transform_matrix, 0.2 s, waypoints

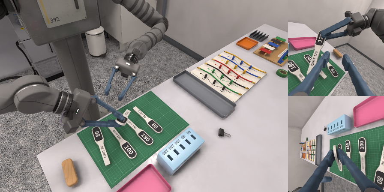R 594 -79 180, 43 69 -58, 14 -69 -71, 7. L 480 -20 171, 52 -83 -18, -80 -55 25, 38. Camera 873 -235 650, -49 46 -74, 65 76 5
right matrix: 0.891 0.142 0.432 0.594 -0.224 -0.690 0.688 -0.079 0.396 -0.710 -0.583 0.180; gripper: 0.007
left matrix: 0.307 -0.798 0.520 0.480 -0.019 -0.551 -0.834 -0.020 0.952 0.246 -0.184 0.171; gripper: 0.038

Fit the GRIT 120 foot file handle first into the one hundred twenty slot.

right matrix: 0.816 0.147 0.560 0.621 -0.222 -0.814 0.536 -0.049 0.534 -0.562 -0.632 0.195; gripper: 0.000
left matrix: 0.305 -0.799 0.519 0.461 -0.018 -0.549 -0.835 -0.019 0.952 0.246 -0.182 0.172
